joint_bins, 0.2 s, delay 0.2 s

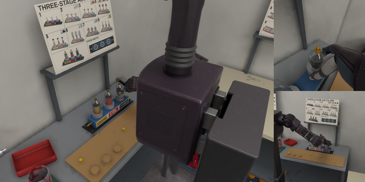R joints 16 47 -30 74 2 -45 122, 535 -435 105, 56 15 -81, 26 -97 0, 52, tips 12 -1 105, 21 64 105, 6 65 105, -9 36 47, -18 35 42. Torso joints 850. Base. Camera -91 410 852, 42 -70 -58, -85 -53 2

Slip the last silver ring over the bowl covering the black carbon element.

128 128 128 128 128 128 128 119 128 128 128 128 128 128 128 128 128 128 128 128 128 128 128 128 128 128 128
